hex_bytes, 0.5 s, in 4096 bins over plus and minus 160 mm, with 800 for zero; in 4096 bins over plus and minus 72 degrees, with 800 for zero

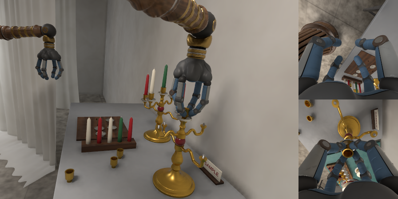R 148 174 612, -2 100 2, 73 3 -68, 23, tips 0 -23 179, 21 -3 178, 7 20 178, -21 7 179. L -629 209 1193, 0 100 0, -5 0 100, 59, tips 0 40 179, 39 0 179, 0 -39 179, -39 0 179. Camera 468, 3 24 97, 99 -11 0

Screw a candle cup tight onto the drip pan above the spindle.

7FA8028017FB805A02F5B80D7E880B82082581C7EE8268197DD7CF80E7FF800800800800800B24800800800800800800800800800800800800
